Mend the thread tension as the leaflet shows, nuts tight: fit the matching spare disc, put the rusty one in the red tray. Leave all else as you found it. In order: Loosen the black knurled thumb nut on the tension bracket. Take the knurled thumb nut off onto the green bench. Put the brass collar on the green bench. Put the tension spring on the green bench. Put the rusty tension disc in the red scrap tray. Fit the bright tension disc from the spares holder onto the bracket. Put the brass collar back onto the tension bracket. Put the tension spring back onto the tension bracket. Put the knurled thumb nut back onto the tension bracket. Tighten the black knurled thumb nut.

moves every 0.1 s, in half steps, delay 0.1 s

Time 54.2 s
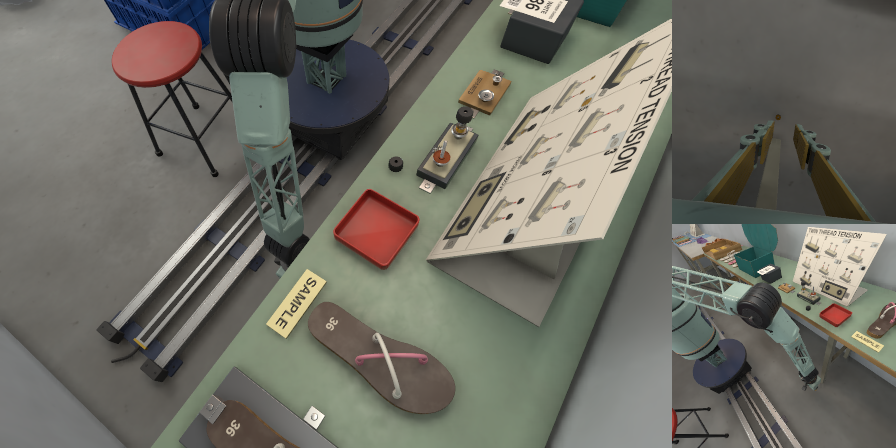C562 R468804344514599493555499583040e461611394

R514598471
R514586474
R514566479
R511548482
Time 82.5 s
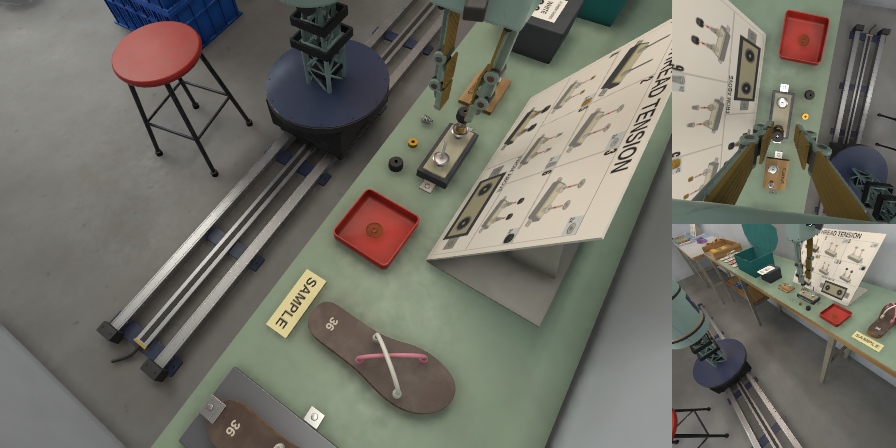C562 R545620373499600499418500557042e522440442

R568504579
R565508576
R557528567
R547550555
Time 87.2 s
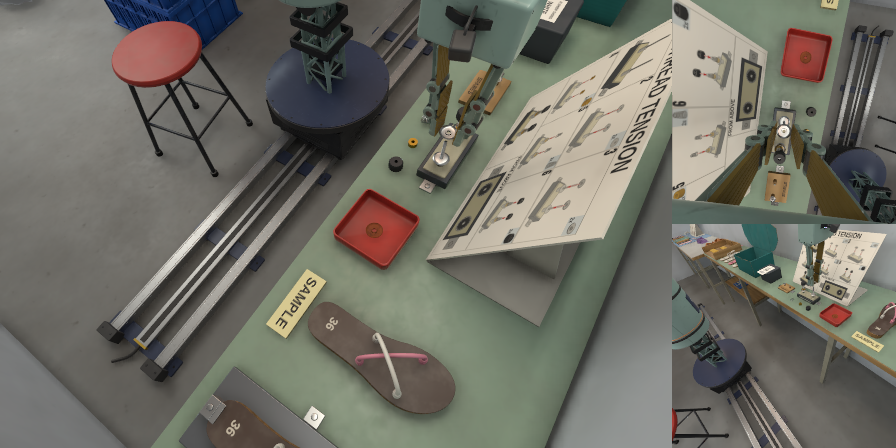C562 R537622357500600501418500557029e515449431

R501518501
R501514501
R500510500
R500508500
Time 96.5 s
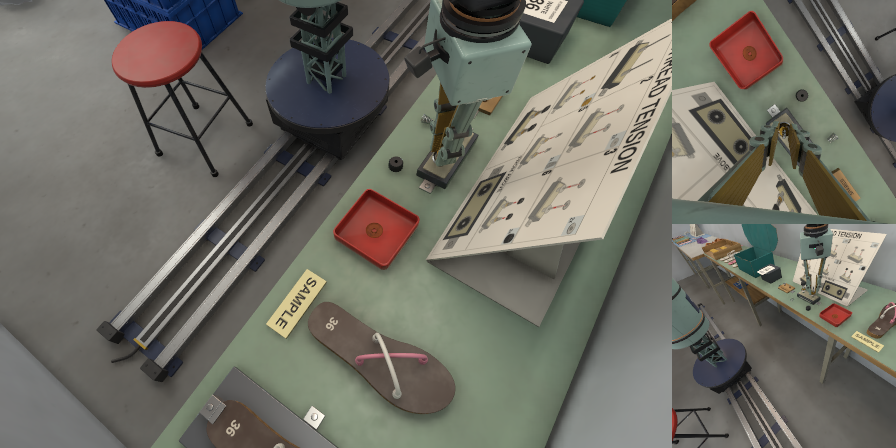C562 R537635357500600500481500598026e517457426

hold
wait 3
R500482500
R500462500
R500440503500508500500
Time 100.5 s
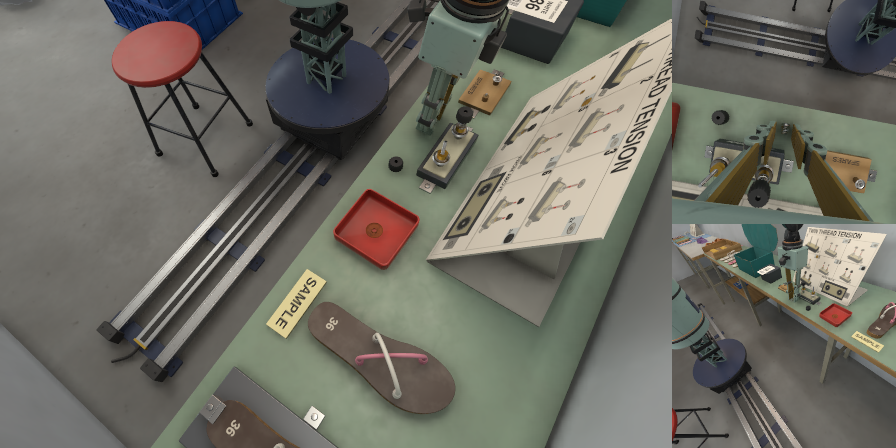C562 R537647385491599506553500585032e526456429

hold
hold
hold
R500500500500500500493
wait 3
R500496500
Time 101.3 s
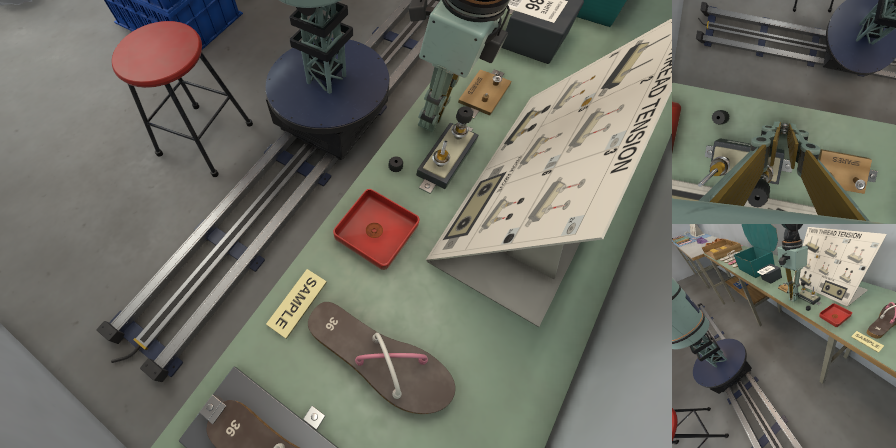C562 R537647385491599505553501585015e526456429

R500492500499498499500
R500488500494498497500
R500486500489496497500
R499482499485494495500
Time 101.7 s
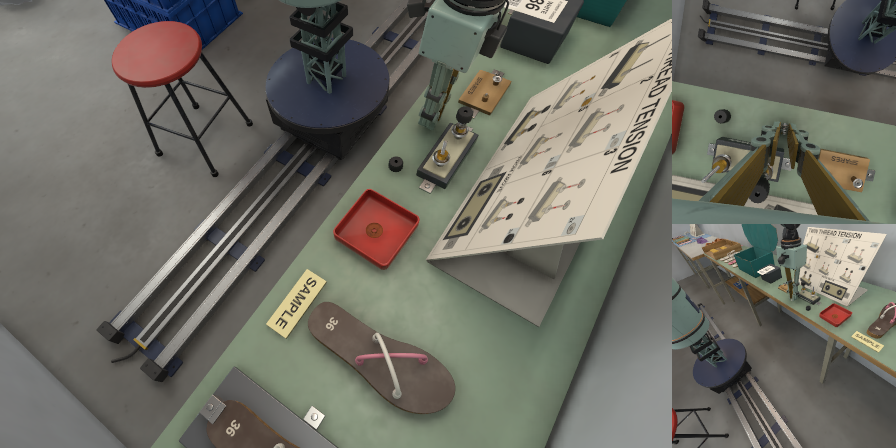C562 R537644385492600501552503586015e525453431

R500478500482492492500
R500474500482492489500
R500470500479492486500
R500468500478492485500
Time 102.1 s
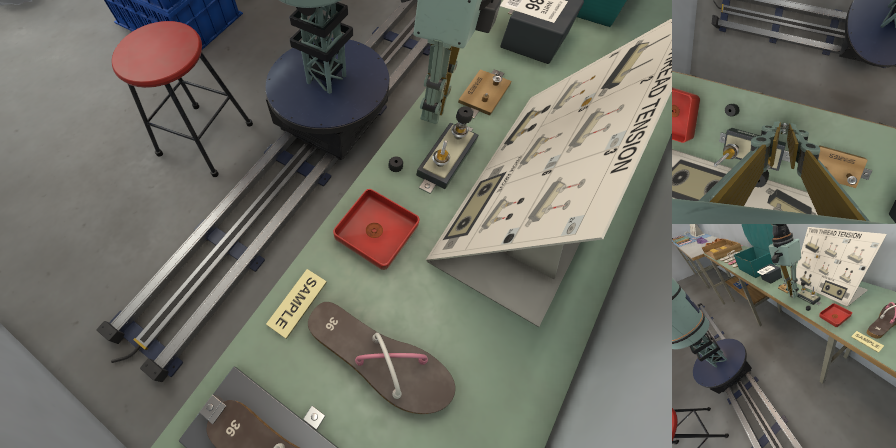C562 R537640385498599489547511587015e523448435

R501468499480492483500
R500468500481492482500
R499472501481494479500
R500472500481494479500
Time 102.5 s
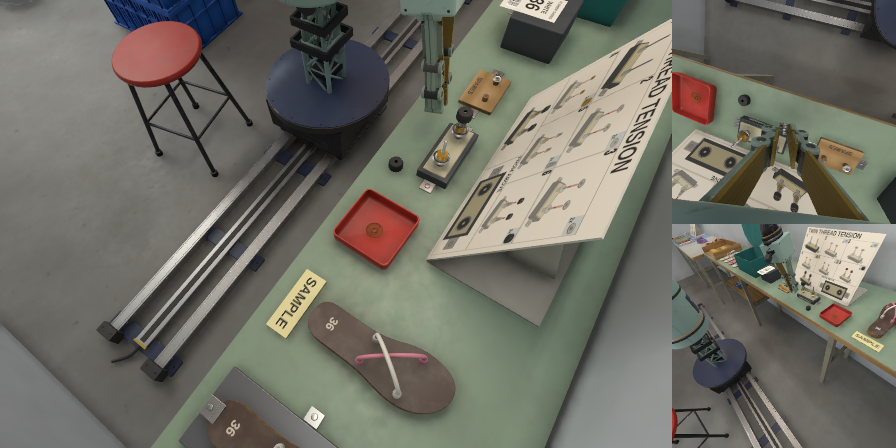C562 R537632384513595472544519588015e515439441

R500470497483496478500
R500470494484496477500
R498470491483496475500
R498472489484498474500
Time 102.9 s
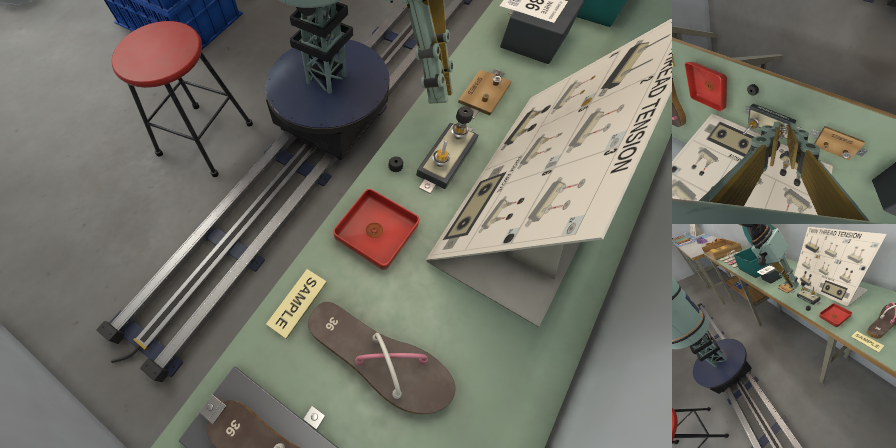C562 R537626383526589463545523586015e509436441

R498474483485498471500
R497476479485498471500
R496480474486498470500
R493484471486500470500
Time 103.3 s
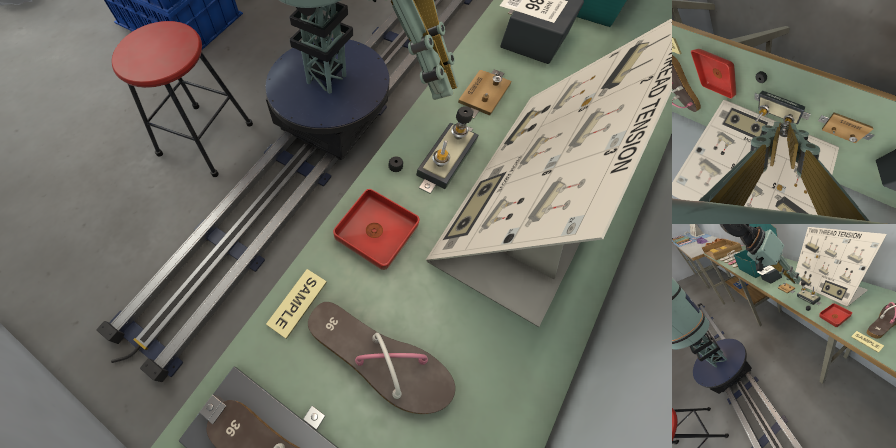C562 R537620379543577453549524584015e497438437

R493490468486500467500
R493494466486500467500
R492498464485500465500
R492498464485498465500
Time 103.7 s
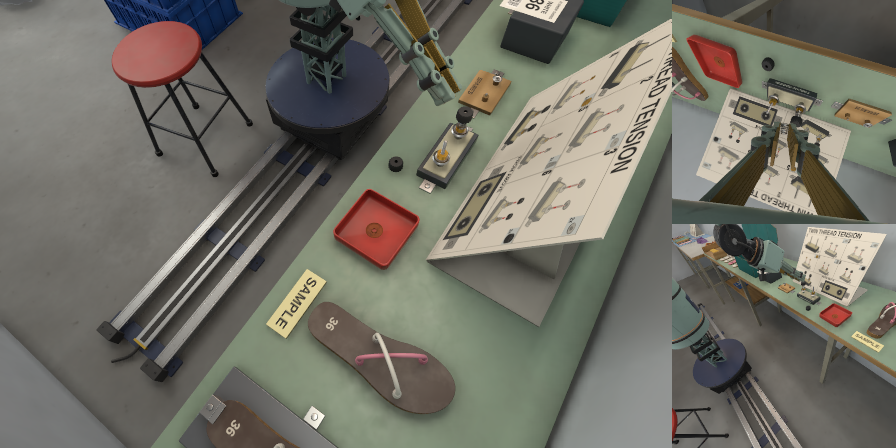C562 R536618373558561446554520581015e486448427

R490498466486498464500
R492502467486498464500
R492504464485500462500
R492508464484498461500
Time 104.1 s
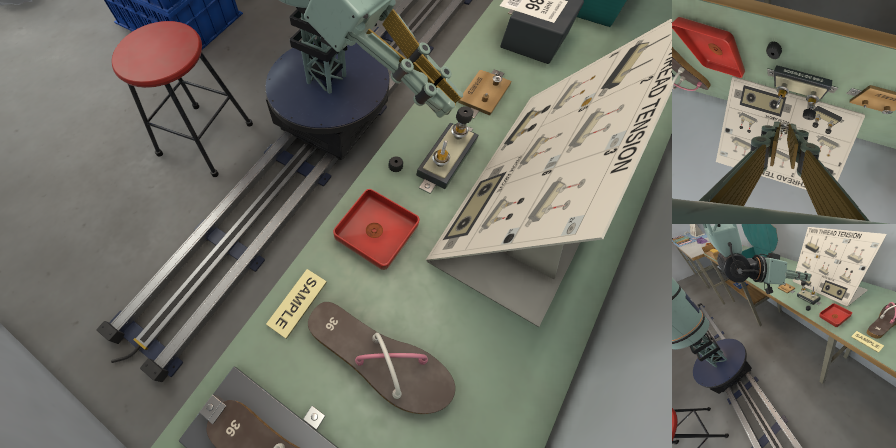C562 R534617366571541442558513580015e475464415

R492512467484498461500
R493518474485496460500
R494524481486496461500
R495528488488496465500
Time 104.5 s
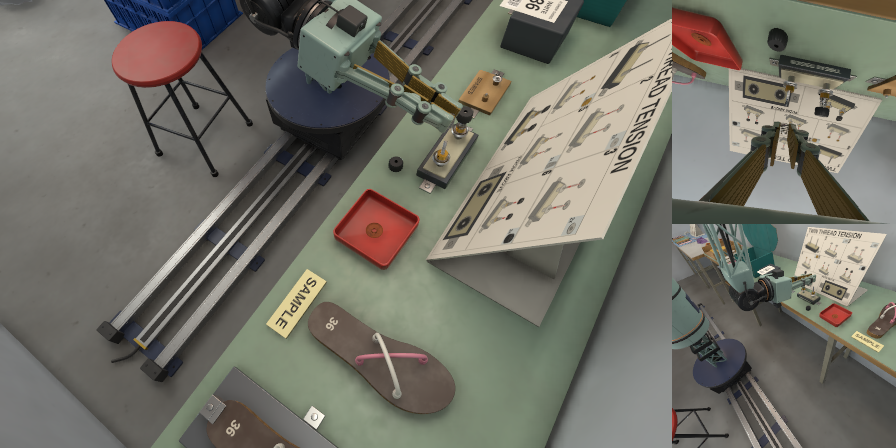C562 R533620361580517442558505581015e465488404

R497526494489498473500
R497524497493500480500
R499520499496500487500
R499514499
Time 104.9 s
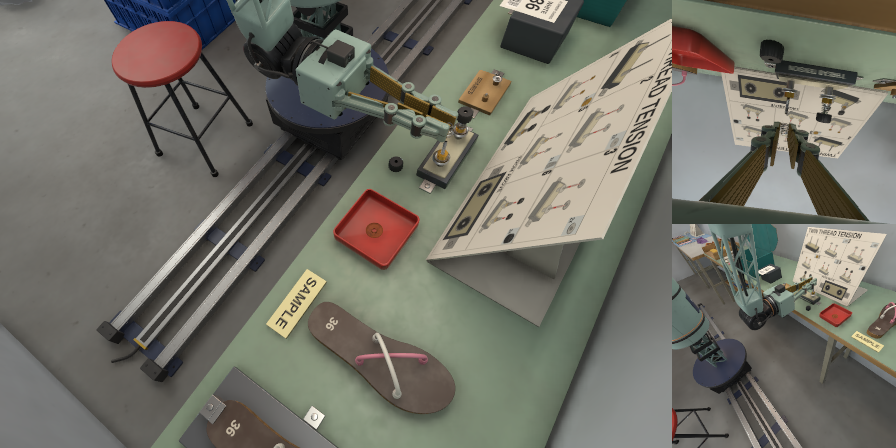C562 R533624360582502443557501582015e463503399

R500510500499500499500
R500506500
hold
hold
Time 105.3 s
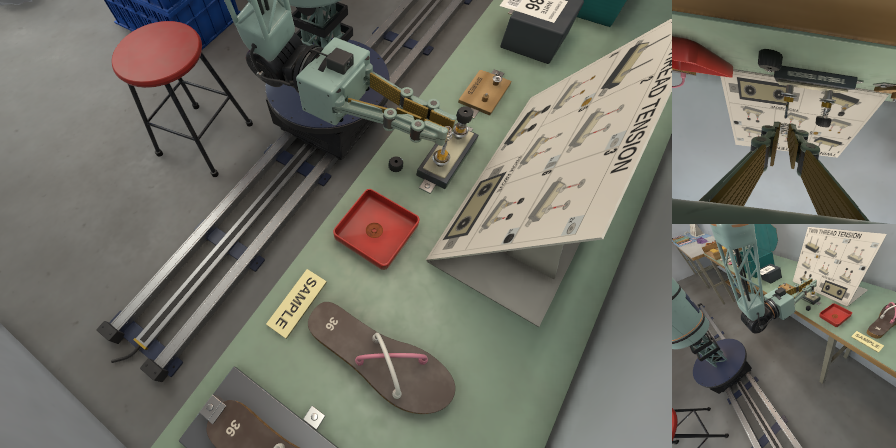C562 R533625360582500443557501582015e462508397

hold
R500508500
R500518500
R500524500
R500522500
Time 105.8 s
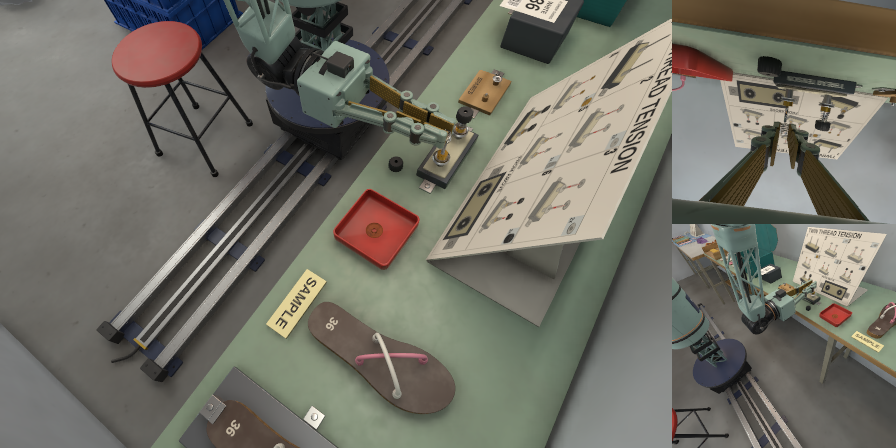C562 R533628360582500443557501582015e462511397

R500520500
R500522500
R500520500
R499516501
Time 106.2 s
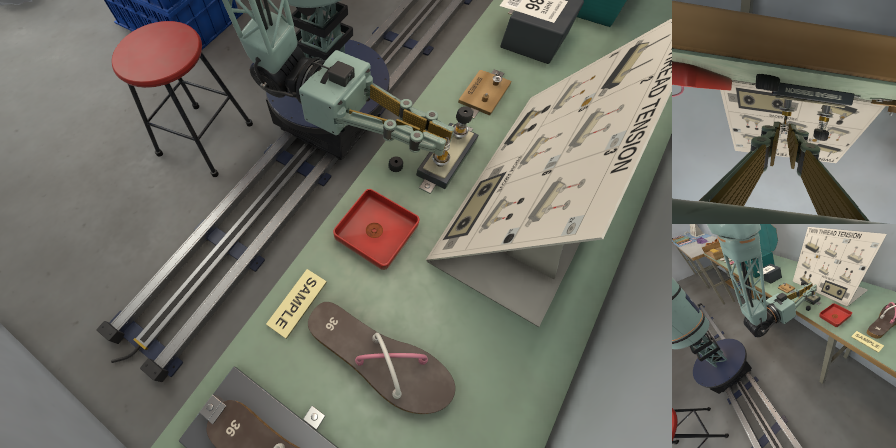C562 R533633360582499443557500582015e462515395

R499512501
R499510501
hold
hold
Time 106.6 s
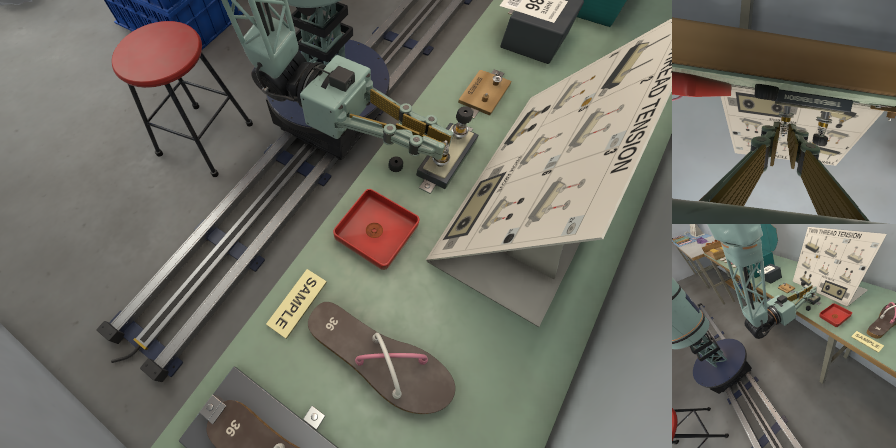C562 R533634360582500443557501582015e462517395

hold
R499502501
R499506501
R499508501
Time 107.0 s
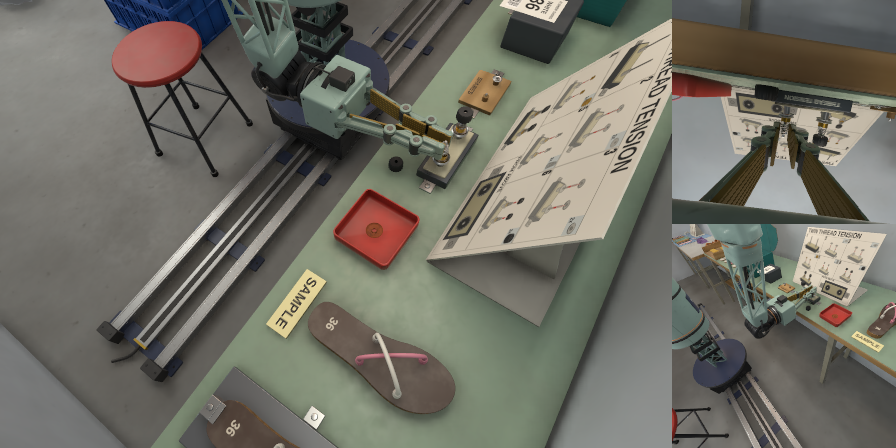C562 R533635360582500443557501582015e462517395

R499508501500500500514
hold
R499504501
hold
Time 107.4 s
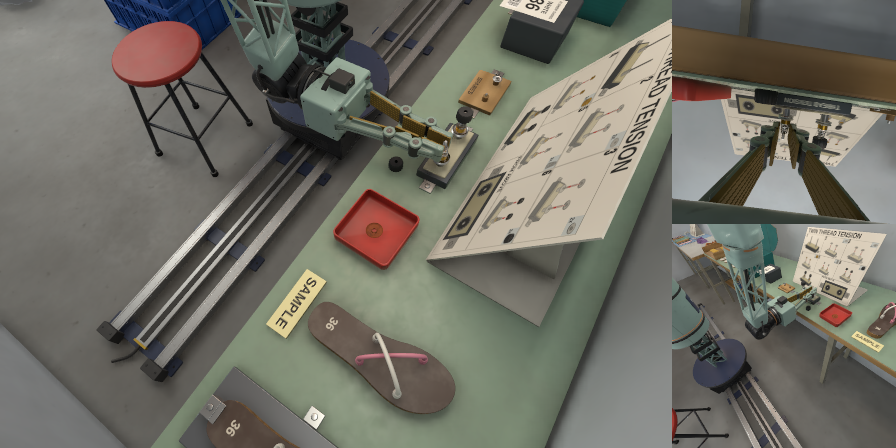C562 R533636360582500443557501582024e462518395

hold
hold
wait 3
R499498501
R497498503
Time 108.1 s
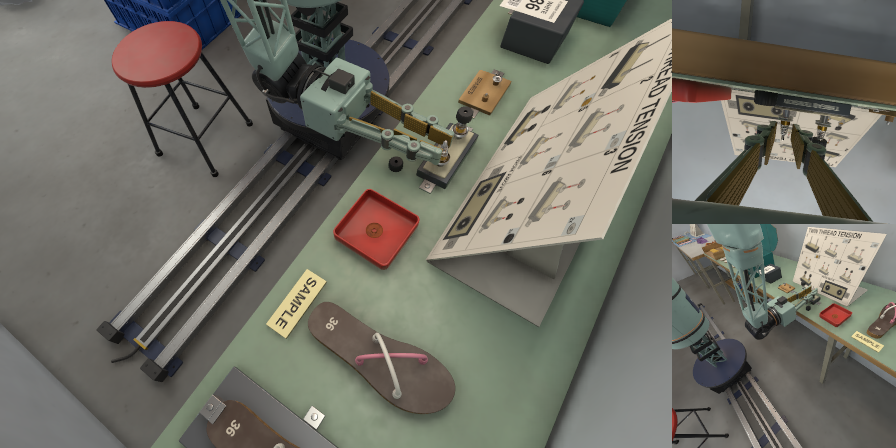C562 R533636360582500443557501582030e462518395

hold
R496500504
R493500504
R491498505501502504500
